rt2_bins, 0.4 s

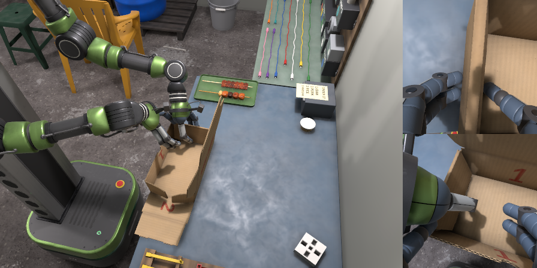R 536 70 875, 56 17 -81, 32 -95 1, 84, tips 0 -51 145, 12 50 146, -12 50 147. L 583 123 804, 32 -14 -94, -7 -99 12, 26, tips 0 25 145, 12 -18 147, -12 -18 147. Base. Camera 797 -524 1684, -16 59 -79, 97 22 -4

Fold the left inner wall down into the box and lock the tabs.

0 128 128 128 128 128 128 86 128 128 128 128 128 128 128 128 128 129 130 128 128 128 128 212 128 127 128 128 130 127 128 130 127 128 128 128
